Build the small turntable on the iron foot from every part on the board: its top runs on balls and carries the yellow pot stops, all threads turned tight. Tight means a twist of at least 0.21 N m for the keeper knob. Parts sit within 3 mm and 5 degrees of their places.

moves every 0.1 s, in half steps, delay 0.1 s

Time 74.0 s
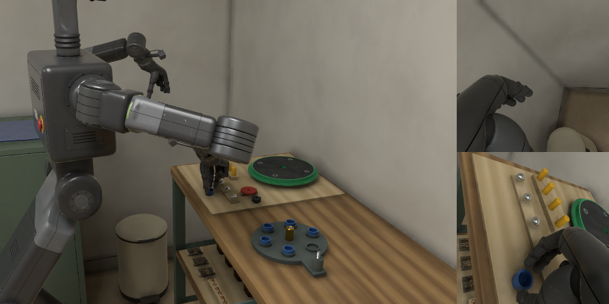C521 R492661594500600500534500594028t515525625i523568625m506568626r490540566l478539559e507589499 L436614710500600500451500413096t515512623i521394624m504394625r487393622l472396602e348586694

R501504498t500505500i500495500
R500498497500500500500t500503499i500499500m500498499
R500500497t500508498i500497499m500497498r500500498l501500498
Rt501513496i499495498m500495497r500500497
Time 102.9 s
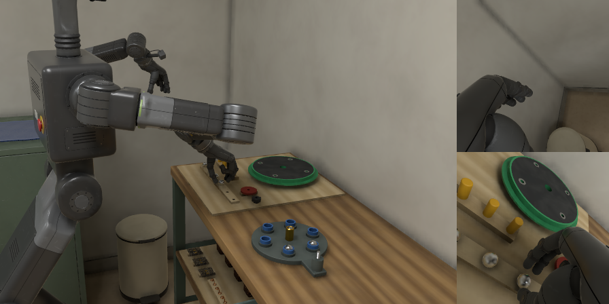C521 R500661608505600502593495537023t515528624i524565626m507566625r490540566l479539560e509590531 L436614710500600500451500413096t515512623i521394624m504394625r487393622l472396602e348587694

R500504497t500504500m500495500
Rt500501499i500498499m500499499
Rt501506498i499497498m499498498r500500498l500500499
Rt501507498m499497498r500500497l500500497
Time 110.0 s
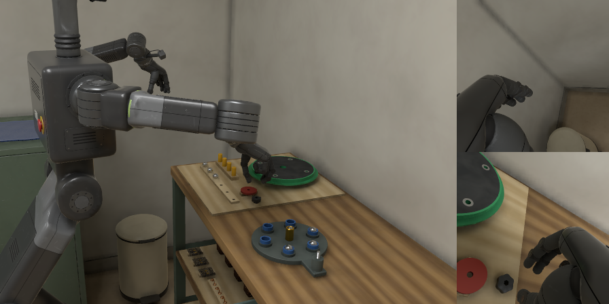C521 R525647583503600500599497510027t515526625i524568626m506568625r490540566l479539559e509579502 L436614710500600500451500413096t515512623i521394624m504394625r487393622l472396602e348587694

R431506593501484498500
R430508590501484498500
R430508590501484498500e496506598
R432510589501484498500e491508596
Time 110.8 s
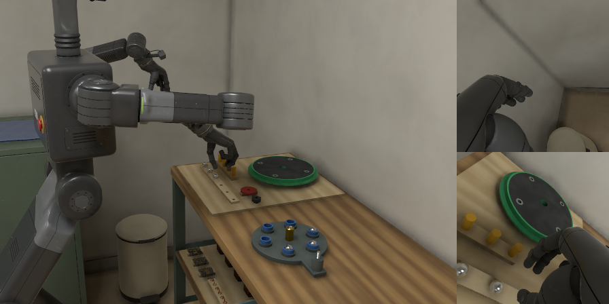C521 R499651619504600501595496532027t515526625i524568626m506568625r490540566l479539559e508584540 L436614710500600500451500413096t515512623i521394624m504394625r487393622l472396602e348587694

R481502520501488498500
R492500506
hold
hold
hold
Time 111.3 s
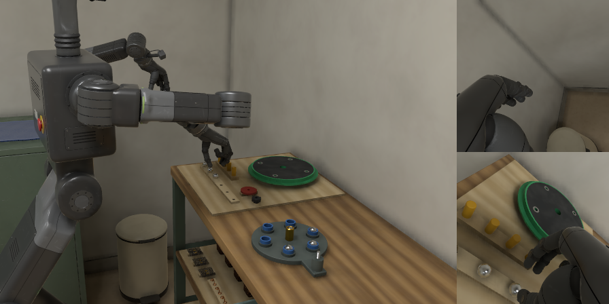C521 R496652623505600501592495538027t515526625i524568626m506568625r490540566l479539559e507584545 L436614710500600500451500413096t515512623i521394624m504394625r487393622l472396602e348587694

hold
hold
R501498496
hold
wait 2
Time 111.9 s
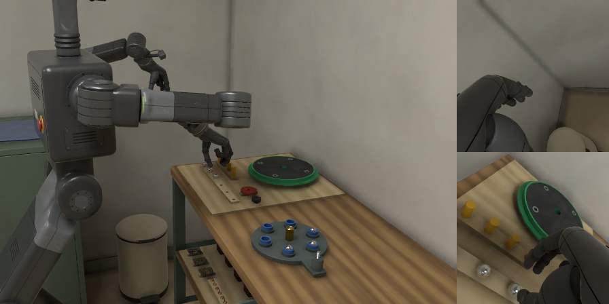C521 R496652623505600502592495538027t515526625i524568626m506568625r490540566l479539559e507584545 L436614710500600500451500413096t515512623i521394624m504394625r487393622l472396602e348587694

R498512493
R497526487
R497540487
R499544492t500504500i500496500m500498500
R498538496t500506500i500494500m500495500
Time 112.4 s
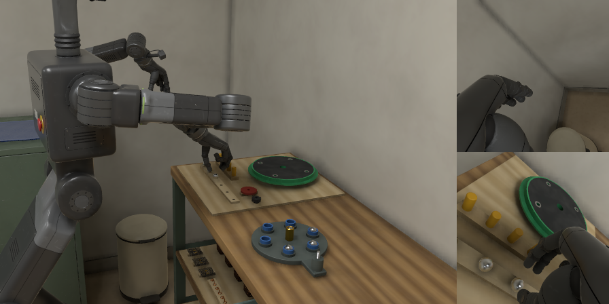C521 R495656621505600501592495538028t515526625i524568626m506568625r490540566l479539559e507587544 L436614710500600500451500413096t515512623i521394624m504394625r487393622l472396602e348587694

R500528497t500506500i500494500
R498514499t500505500i500494500m500495500
Rt500501500m500495500
Rt501505499i500498499m500499500
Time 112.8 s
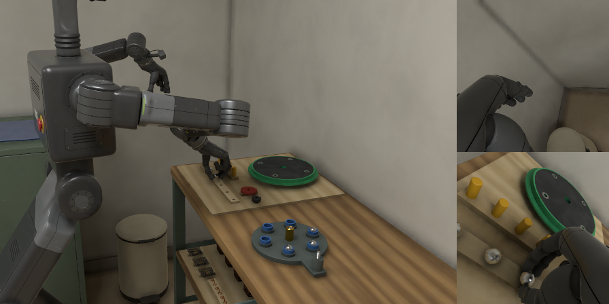C521 R495662621505600502592495538017t514531625i524562626m506563625r490540566l479539559e506590544 L436614710500600500451500413096t515512623i521394624m504394625r487393622l472396602e348587694

Rt502508497i499497498m500498498r500500497l500500497
Rl501500497
R500500497t501508498i499494499m500495499r500500497
Ri499492499m500495499r500500497l501501497
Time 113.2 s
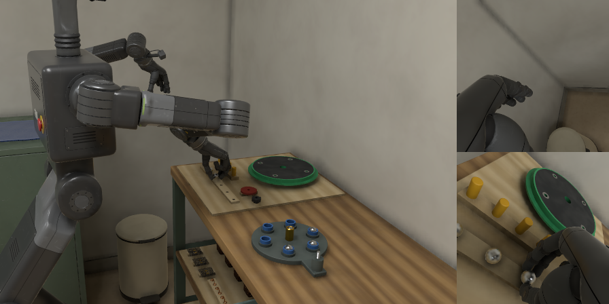C521 R495662621505600502592495538015t515533624i524562626m506563625r490540563l479539557e506590545 L436614710500600500451500413096t515512623i521394624m504394625r487393622l472396602e348587694

R500490497
R500472497i499493498r500500497
R504448493t502507498m500498499r500501497l500501498
R508428481
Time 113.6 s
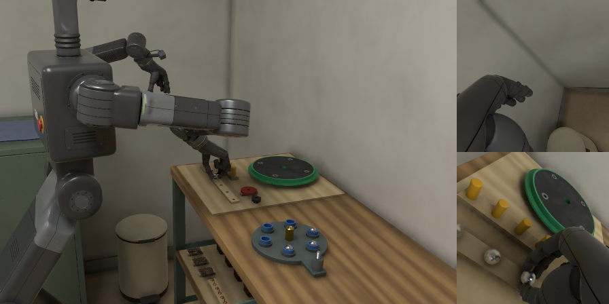C521 R495661621505600501592495538013t514533624i524561626m506560625r490540560l479540554e506589544 L436614710500600500451500413096t515512623i521394624m504394625r487393622l472396602e348587694

R520432457500506500500
R536446428502516501500
R547470406500524503500m500499500r500501499l500500499
R553484396500526503500
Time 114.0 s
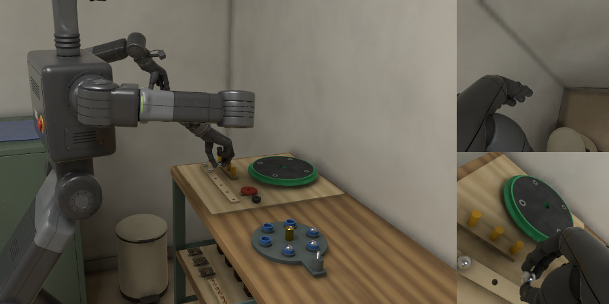C521 R499648614505600502594495534013t514533624i524561626m506560624r490541558l479541553e509581536 L436614710500600500451500413096t515512623i521394624m504394625r487393622l472396602e348587694

R554494394499526502500
R553498396500526500500
R550498396500526500500
R550496393499528502500
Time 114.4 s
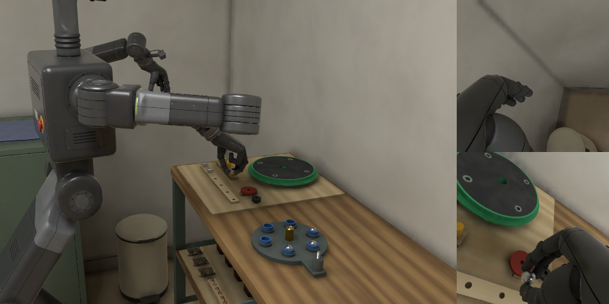C521 R510647593504600501599496516013t514533624i524561626m506560625r490542557l478541552e511579517 L436614710500600500451500413096t515512623i521394624m504394625r487393622l472396602e348587694

R548498392499528502500
R545498392499526502500
R541500391499526502500
R538500391500526503500
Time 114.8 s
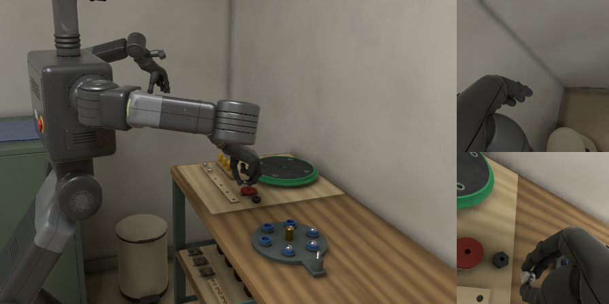C521 R519646571503600500600497497013t514533624i524561626m506560625r490542557l478541552e508578497 L436614710500600500451500413096t515512623i521394624m504394625r487393622l472396602e348586694

R535504389502526501500
R532504386500526500500
R526506387499526502500
R522506389499526502500t503507499i499493498r500501500
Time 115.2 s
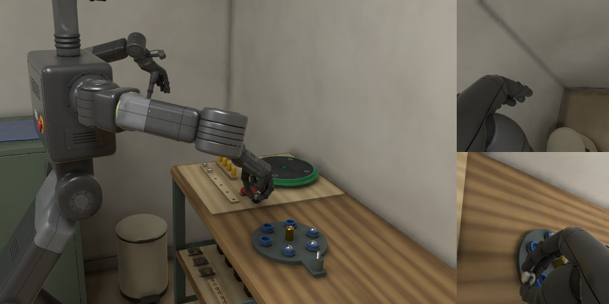C521 R526647549502600500598498479013t514533624i524561626m506560625r490542557l478541552e499578478 L436614710500600500451500413096t515512623i521394624m504394625r487393622l472396602e348586694

R518508393499526502500
R514508402499526502500
R510506420499528502500
R506504440500528500500i498494498m500501500
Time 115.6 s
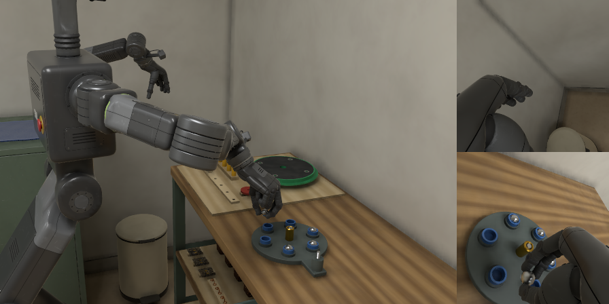C521 R530649528501600500592499462013t515533625i524561626m506560625r490542557l478541552e488578463 L436614709500600500451500413096t515512623i521394624m504394625r487393622l472396602e348586694

R503502461500522500500t502506498l500500501
Ri499495498r500500501
Rt501504499m500499500r500499502l501500502
R502500501
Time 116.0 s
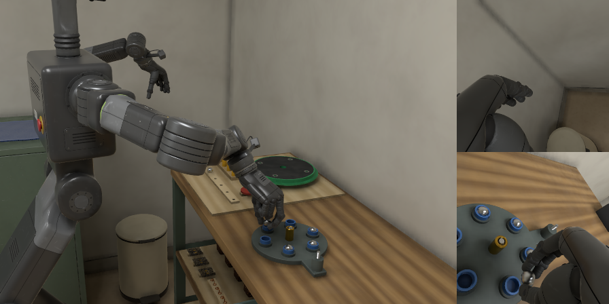C521 R530649519500600500586500449014t515533624i524561626m506561625r490542558l478541553e485578460 L436614709500600500451500413096t515512623i521394624m504394625r487393622l472396602e348587694

hold
R500502500t502505499r500500501
R498512499
R498524499
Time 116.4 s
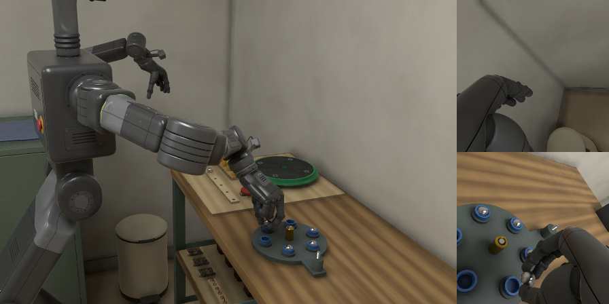C521 R530650519500600500586500449014t515532625i524561626m506560625r490542560l479541554e485578460 L436614709500600500451500413096t515512623i521394624m504394625r487393622l472396602e348587694

R498532499
R498534499
R498528499
R498520499t501504499i499497499
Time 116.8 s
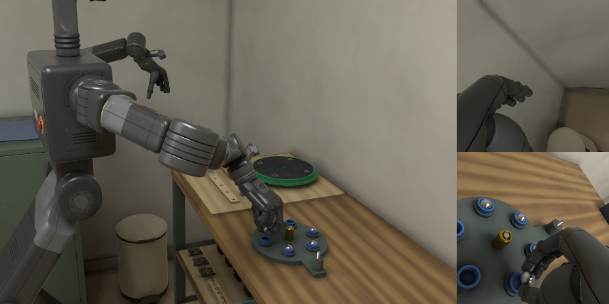C521 R530656519500600500586500449014t515532625i524561626m506560625r490542560l479541554e486580461 L436614709500600500451500413096t515512623i521394624m504394625r487393622l472396602e348587694

R500510500t500501500i500499500
R500506500t500499500i500501500m500501500
Rt500498500i500501500m500502500
Rt500498500i500502500m500503500
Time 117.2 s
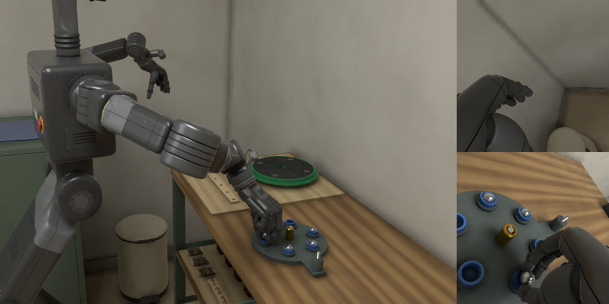C521 R530659518500600500586500449015t515531625i524562626m506560625r490542560l479541554e486581462 L436614709500600500451500413096t515512623i521394624m504394625r487393622l472396602e348587694

Rt500498500i500502500m500503500
Rt500497500i500504500m500504500
Rl500500501
Rr500500502
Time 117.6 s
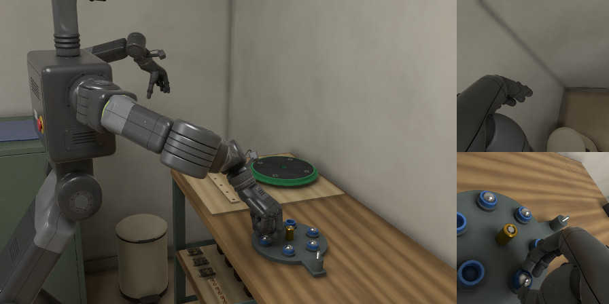C521 R530659519500600500586500449021t515528625i524565626m506563625r490542560l479541554e486581462 L436614709500600500451500413096t515512623i521394624m504394625r487393622l472396602e348587694

Ri499500500l500500502
R502500501t500501500
Rr500500502l500500502
hold
Rr499500502l500500502
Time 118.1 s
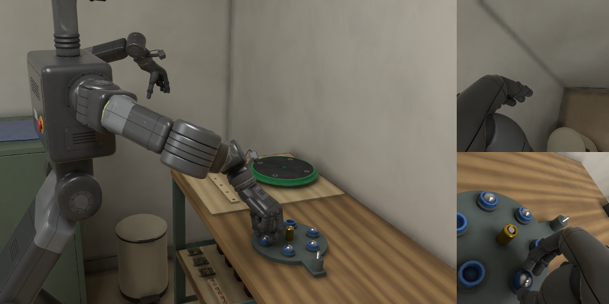C521 R530659519500600500586500449023t515528625i523566626m506565625r490542563l478541557e487581462 L436614709500600500451500413096t515512623i521394624m504394625r487393622l472396602e348587694

hold
Rm500501501r500499501l500499501
R499488502r500499501
R499470502
R500450513r500499501l501499501e501482498
R499440530
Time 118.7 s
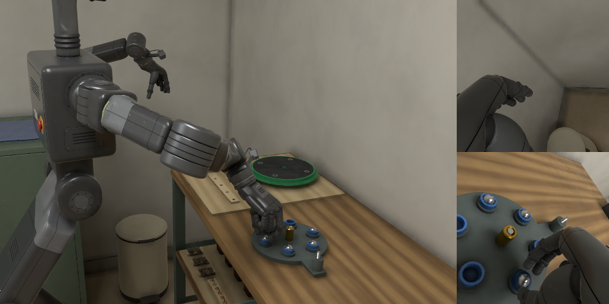C521 R530657519500600500586500449023t515528625i523566626m506566626r490541565l478540559e486580461 L436614709500600500451500413096t515512623i521394624m504394625r487393622l472396602e348587694

R496448561500494500500t500497500i500502500m500502500
R494468591500486500500
R491486612500480500500
R488494618500476500500
